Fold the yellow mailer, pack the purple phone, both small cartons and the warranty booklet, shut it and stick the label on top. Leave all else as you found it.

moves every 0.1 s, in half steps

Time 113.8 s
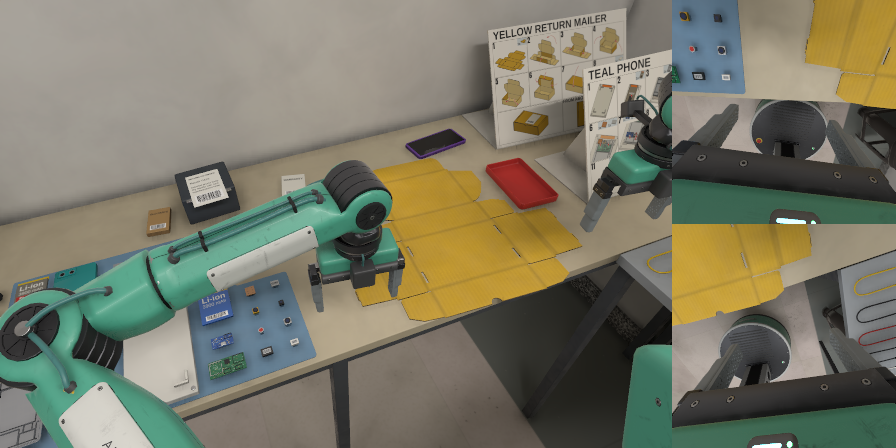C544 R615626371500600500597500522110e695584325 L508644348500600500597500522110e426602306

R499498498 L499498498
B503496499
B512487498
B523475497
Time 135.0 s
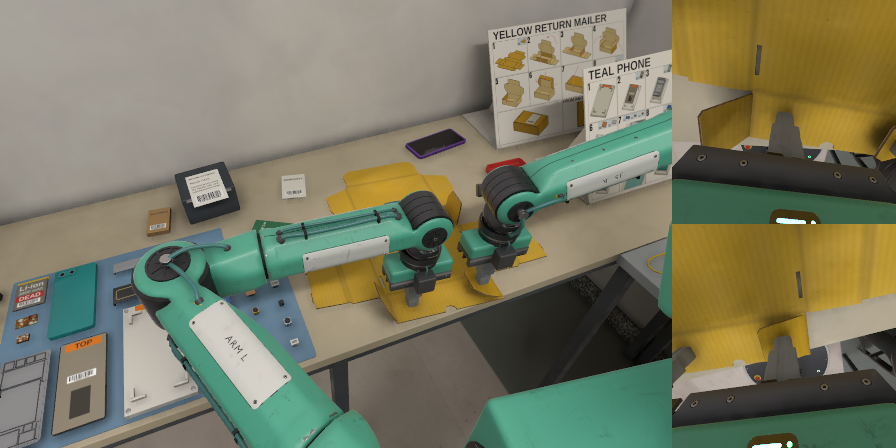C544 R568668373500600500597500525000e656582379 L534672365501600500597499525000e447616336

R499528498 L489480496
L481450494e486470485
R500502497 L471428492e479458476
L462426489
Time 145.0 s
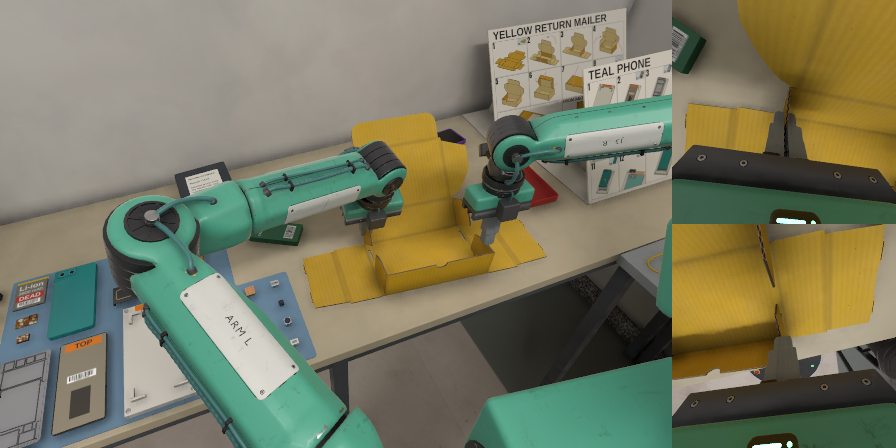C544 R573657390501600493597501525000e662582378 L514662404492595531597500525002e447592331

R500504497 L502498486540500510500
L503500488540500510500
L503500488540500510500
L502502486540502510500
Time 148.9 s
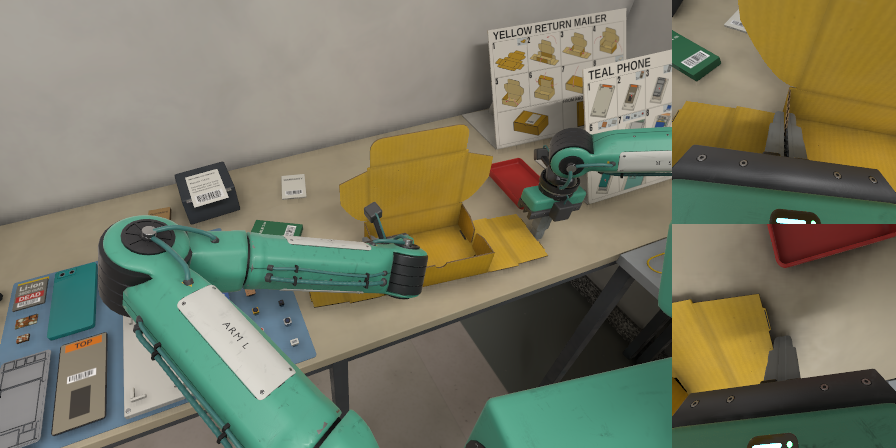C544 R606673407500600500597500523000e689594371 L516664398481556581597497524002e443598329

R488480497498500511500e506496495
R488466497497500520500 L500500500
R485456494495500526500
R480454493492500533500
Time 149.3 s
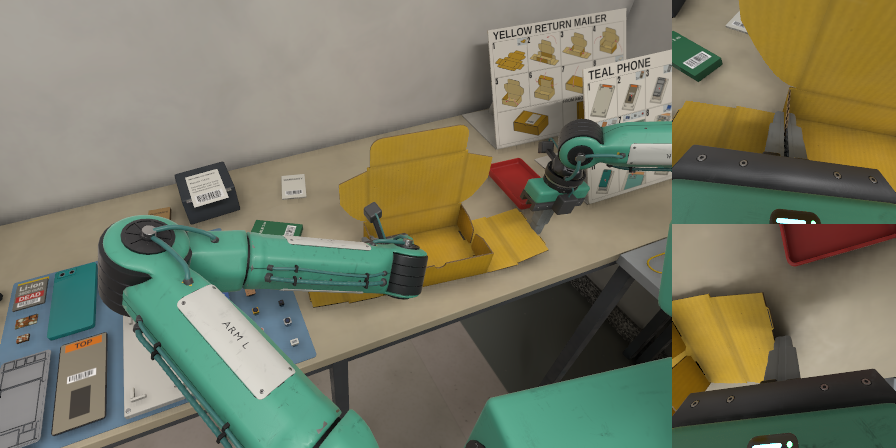C544 R604667407488599498597512522000e693594368 L515664398481556581597498525002e443598329

R474452492495498536500
R468450491499498538510
R463450490503498540500 L503500500503500500500
R458456491508498537530 L504500499502500503500
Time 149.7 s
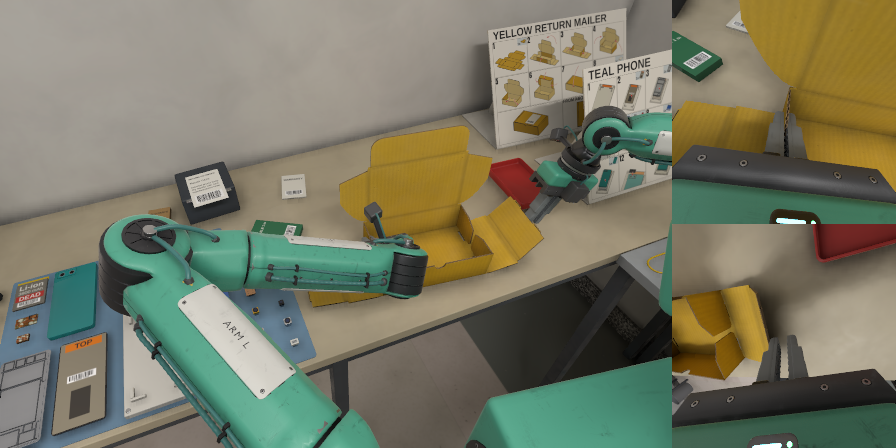C544 R598657405463593496590537523010e701598363 L515664398480556580597498525002e444598330

R455466494514498529500e513506490
R453474498517498522530 L503502500502502503500
R452478499518498514500
R447486500519500508525
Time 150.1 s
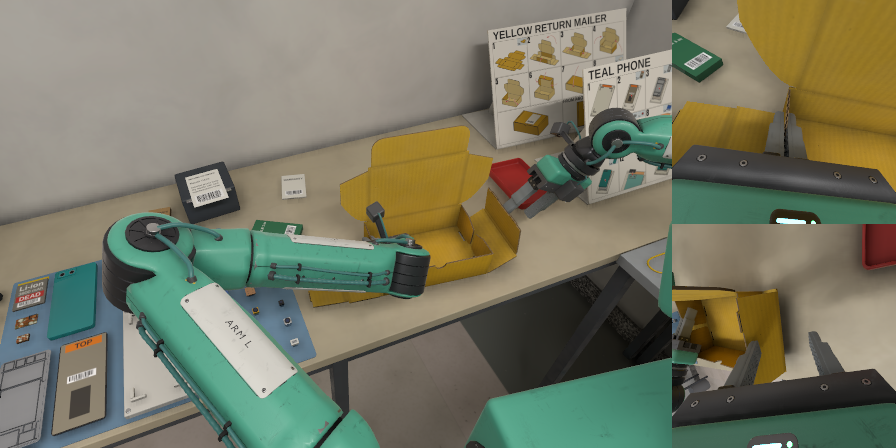C544 R589651405448585505582548529061e702599363 L515664398479556580597500525002e444598330

R439494499519500506500
R433502498519500506503
R434508495518500504500e454484529
R440516493515502504496e453484528
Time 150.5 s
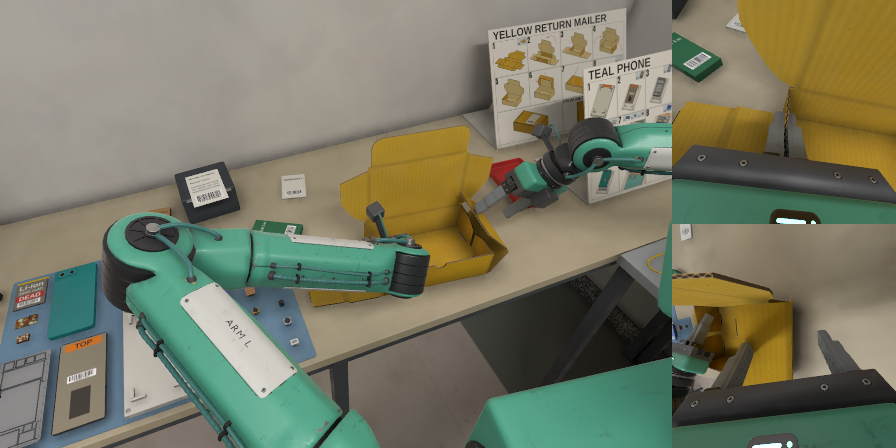C544 R576652404445582516581547536082e695596368 L516664398480556580597500525002e444598330

R448520494512502503500 L502500499
R459524488510500500482
R471516482510502497500
R479512478511506492490
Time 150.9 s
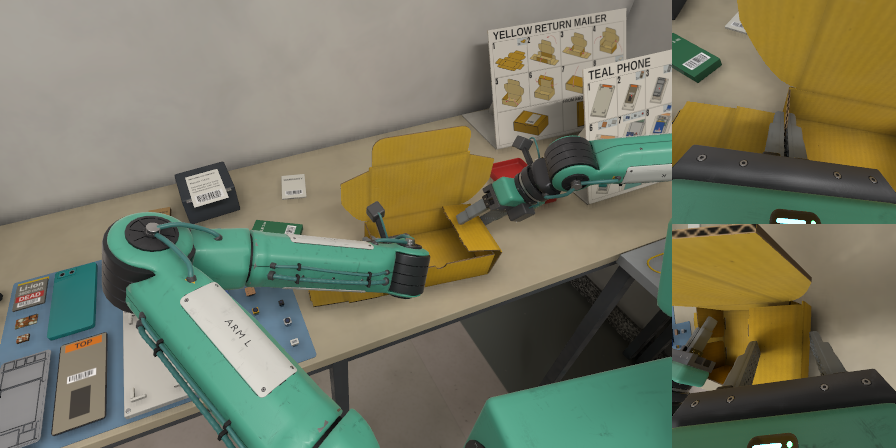C544 R567656402445580523581545539063e687594372 L516664398480556580597500524002e444597330

R485508484514508485500
R491508494515512476494
R498508504517516472500
R500510507518518471495e431458515
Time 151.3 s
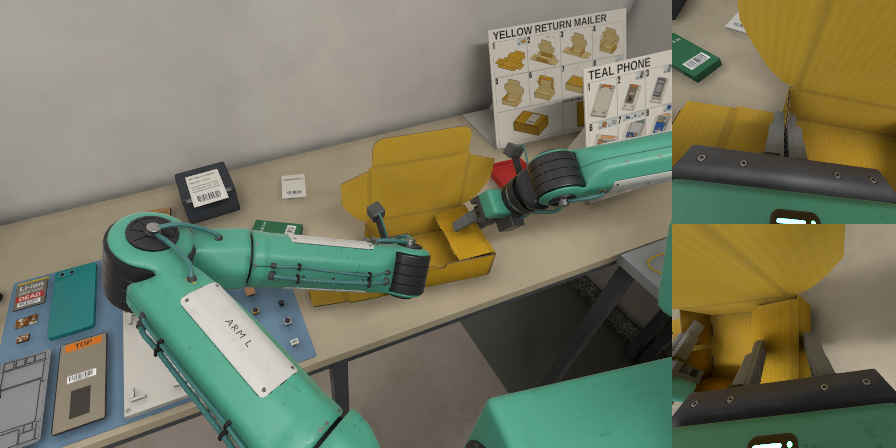C544 R565657401457584534588531536047e678588375 L516664398480556580597500524002e444598330

R502512509518518471500
R501518512520518473495
R502524513519518476500
R502530513520514483495
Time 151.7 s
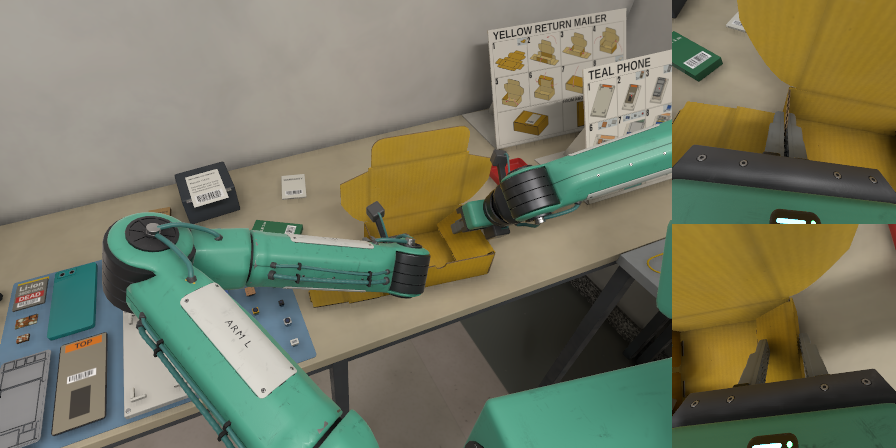C544 R565661403481584551596506526038e663581378 L516664398479556580597500525002e445598331

R504536512518508491500
R508534511516502488500
R519520508513500478500
R519504506509500476500
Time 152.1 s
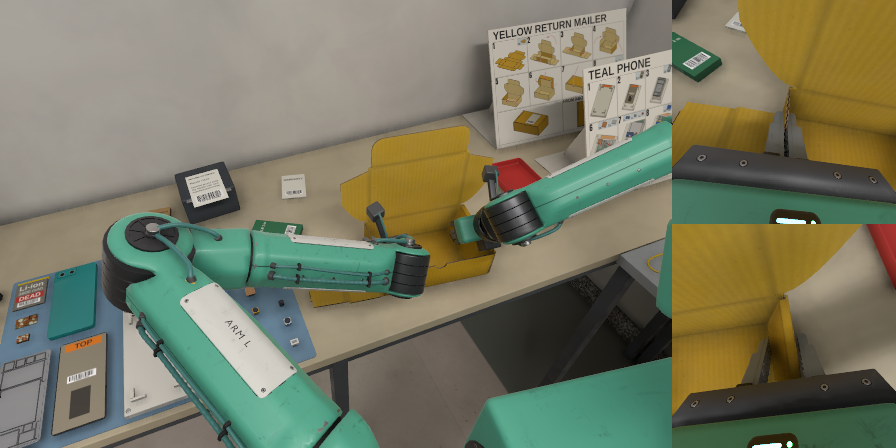C544 R567667406491579561597493523034e655582380 L516664398480556580597500525002e444598330

R514500502
R508502501
R508502501500502497484
hold
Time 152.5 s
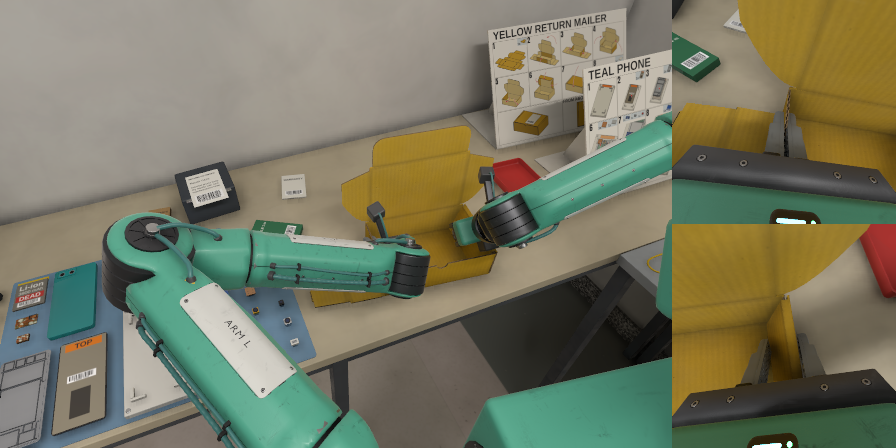C544 R568667406495578563597487523033e652580379 L516664398481556580597500524002e444598330

R508502501
hold
R504504499498502494490
R504504499499502496490
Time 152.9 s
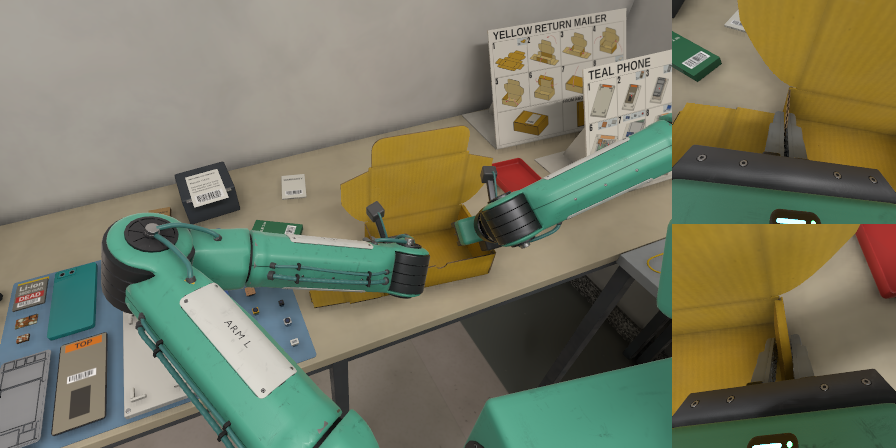C544 R569666406495578563597488523015e654580379 L516664398480557580597500524002e444598330

R502504499500502497493
R500504500498502504493
R500504500497502510493
R500504500497502512494
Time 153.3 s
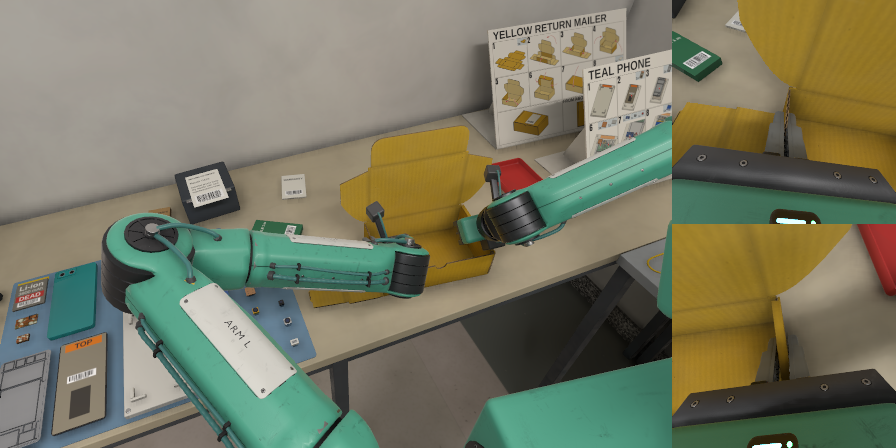C544 R568667406490578561597494524011e657582379 L516664398480557580597500525002e444598330

R500502500497502512495e517508500 L501498502504500502500
R500502500498504507495
R500502500500502500495
hold
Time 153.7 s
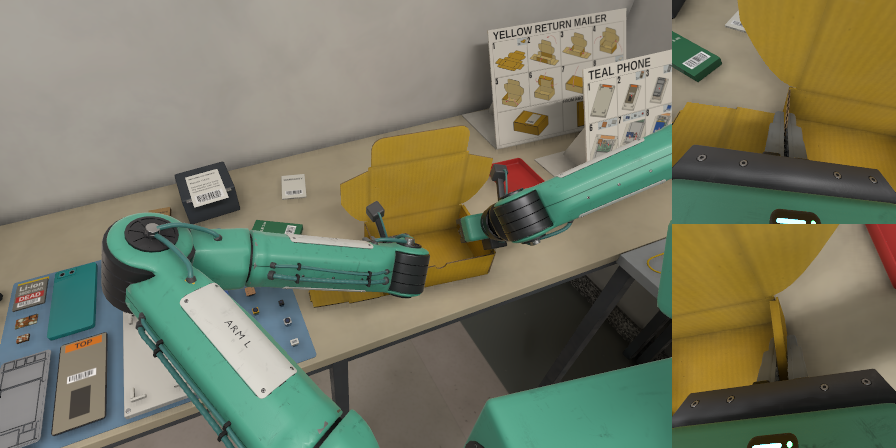C544 R568667406486579560597500523009e660583379 L516664398480557580597500525002e444598330

hold
R500510500 L502498499504500502520
R500516500
R500524500
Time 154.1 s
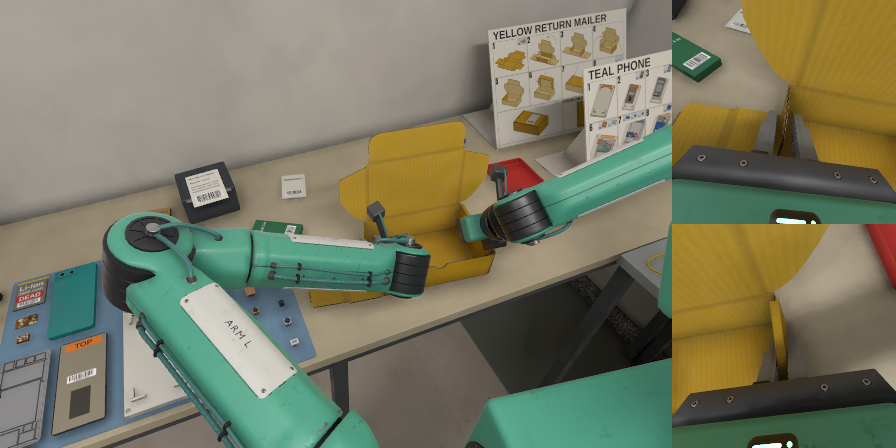C544 R568667406486579560597500523009e660583379 L516664398480556580597500525019e445597331

R500532500
R502538499 L498498501
R502542499498500501510 L498496501
R501534502498502501505
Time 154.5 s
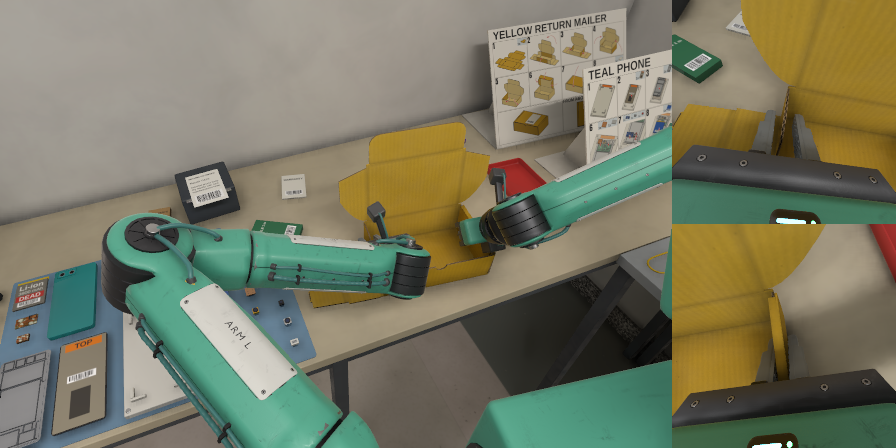C544 R568669406486579560597500523020e659585380 L516663398480556581597500524022e445598330

L501496502
hold
hold
hold
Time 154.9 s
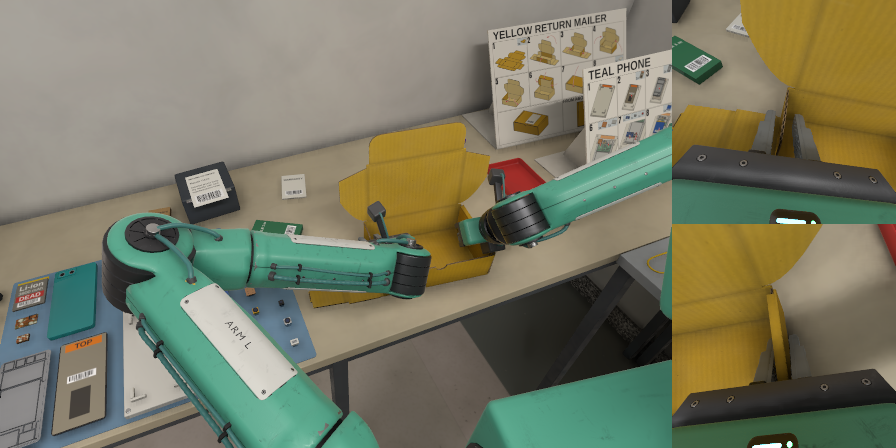C544 R568670405486580558597501523014e659585380 L516663398479555581597500525022e445597331

hold
hold
hold
hold
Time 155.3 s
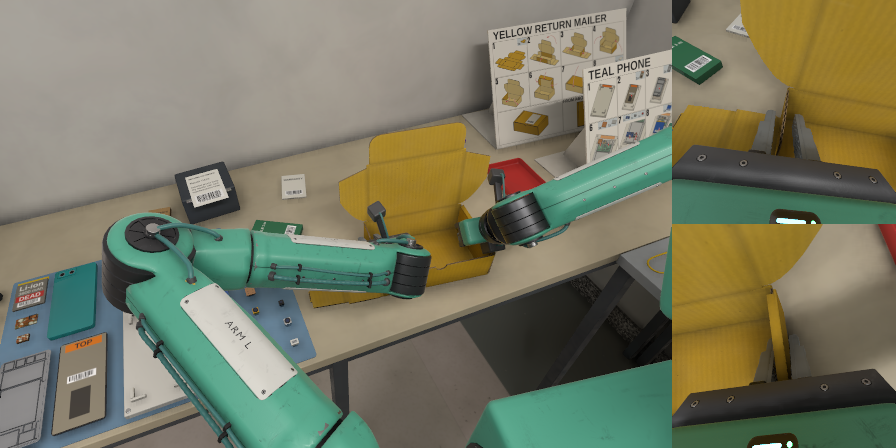C544 R568670405486580558597501523014e659585380 L516663398479555581597500525022e445597331

L501500502
hold
hold
hold
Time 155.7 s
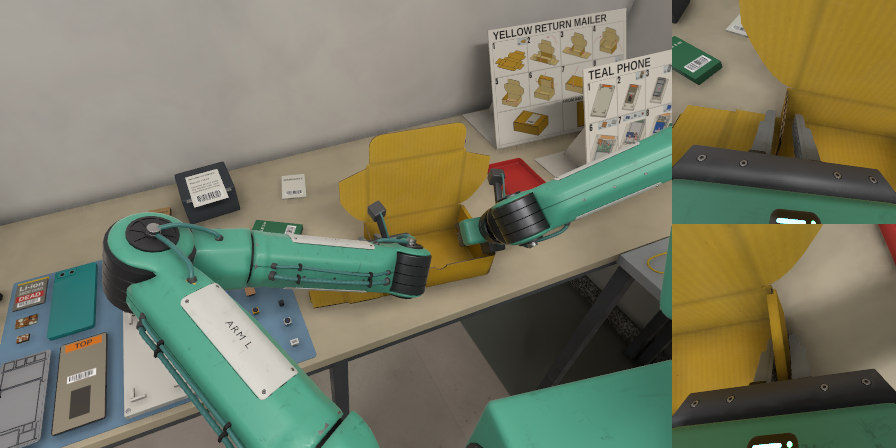C544 R568670405486580558597501523014e659585380 L516663398479555581597500525022e445598331

R502504506 L506480475e498486494
R502490506507500500495 L513462448e500476490
R502488506 L517450432e500468487
R502490499506500501496 L512452433497500500496e494468482
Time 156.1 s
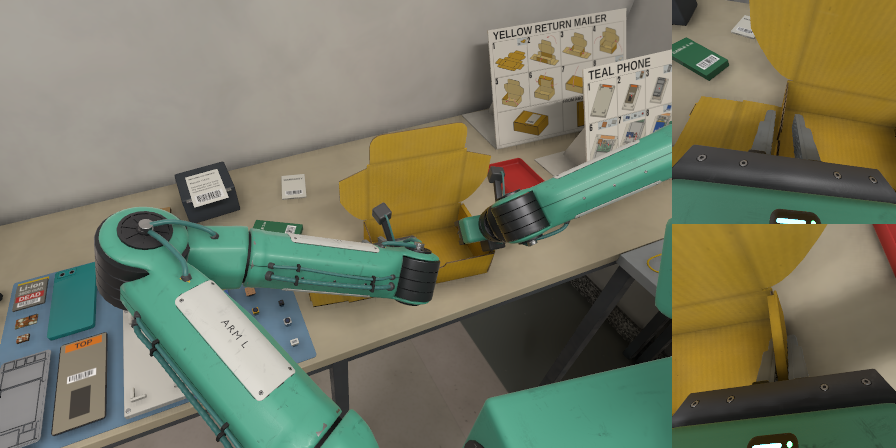C544 R568669406486580559597500523010e660584379 L518657390479555581597500524022e444593329

L492462446485500496500e478470461
L467478462470500493495e457476437
R499502498501500502497 L445490477454500489500
R499506498 L431496482448502487496
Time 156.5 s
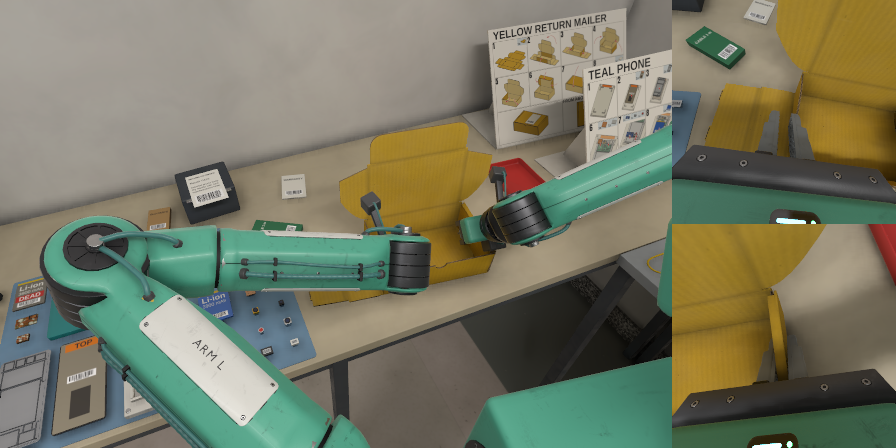C544 R568668406486579560597500523009e660584379 L512652382482571569597501524013e437588317

R500506500 L426502485444502485500
L425508487444502485500
R502504499 L423518491444500485500
L417524493442500486492e487514480
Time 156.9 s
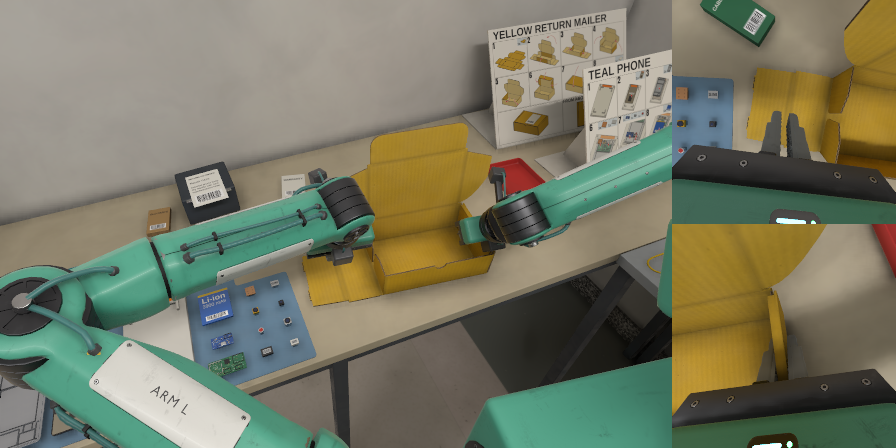C544 R568669406486579559597500523009e660584380 L496654379492593535597500523008e428591303

L415528494442500486500
L422524493448500487500
L452516493467500492500
L484504495
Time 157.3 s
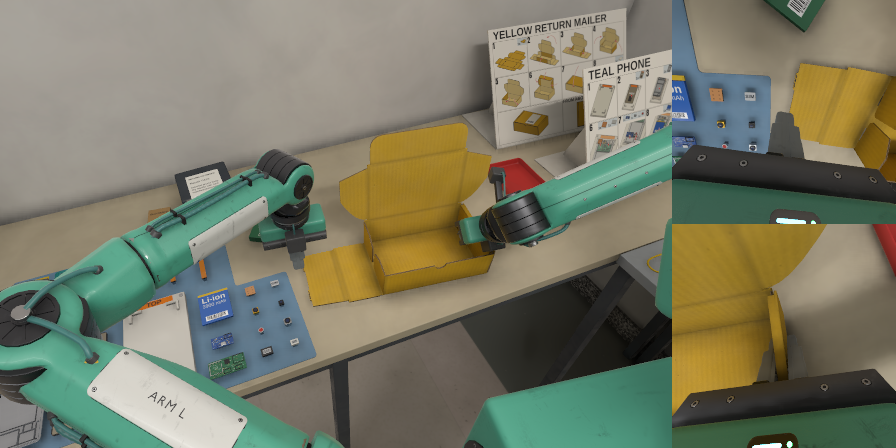C544 R568669406486580559597500523009e660584379 L481659378501600501597499523000e427594302

hold
hold
hold
hold
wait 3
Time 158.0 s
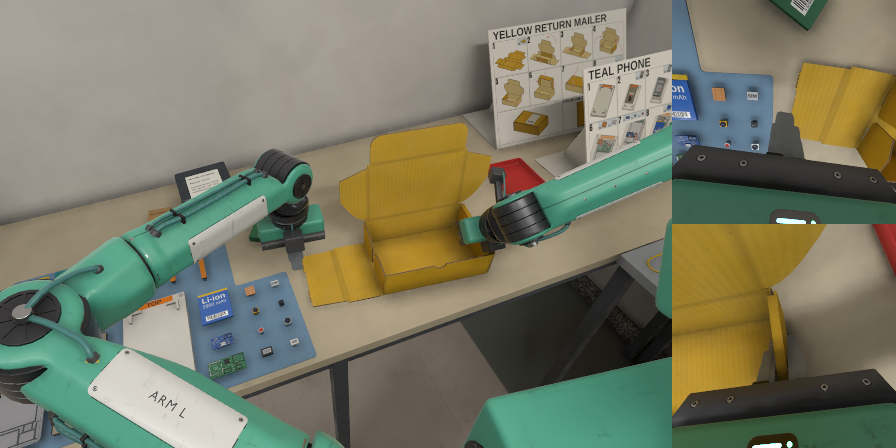C544 R568669406486579559597500523009e660584380 L480659378500600500597500523000e427594302

R502502499502500503500 L503520500
R502502499502500506500 L503542500
L503552500
L503548500
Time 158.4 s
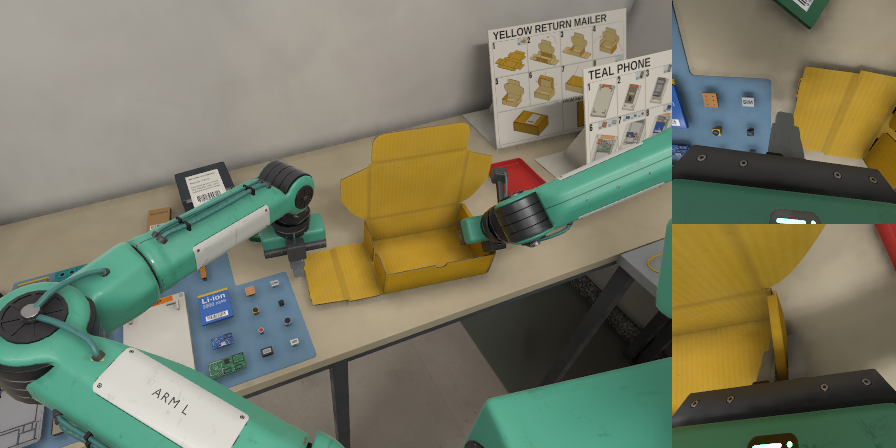C544 R568669406484579559597502523009e661585379 L481664378500600500597500523000e427597304

L502542499e504510512
L503532500
L510514503
L516502501
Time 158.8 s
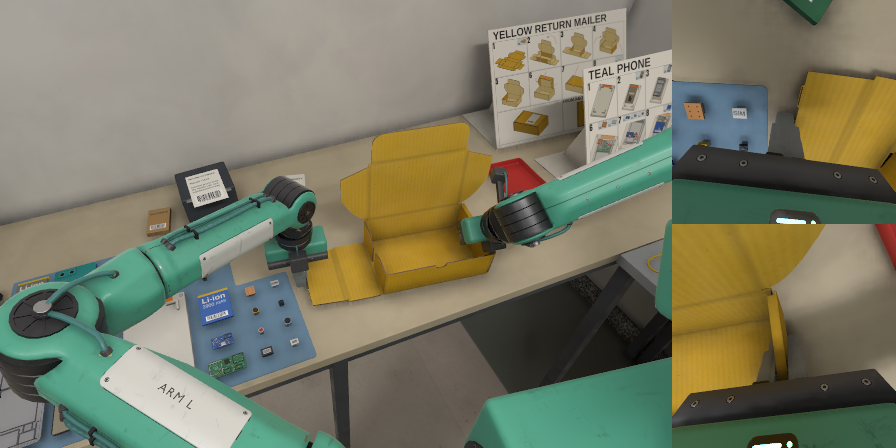C544 R568669406484579559597502523009e661585379 L481673379500600500597500523000e427599305

L516486501502500493500
L514472502504500485500
R500502500 L517460502506500475500
L520454503507500470500
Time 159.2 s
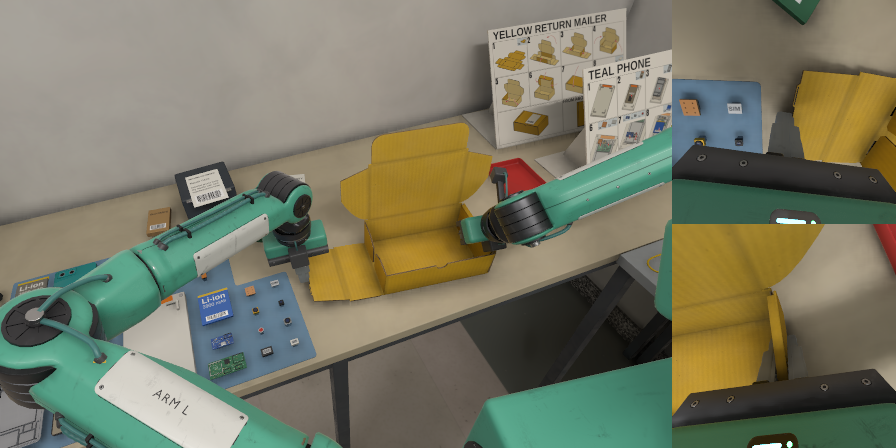C544 R568669406485579559597502523009e661585379 L483669379507600502597493523000e426599303

L525450504512500466500
L530450507515502464510
L539450508519502466500
R499502498503500500500 L542454509522502469533e488508471
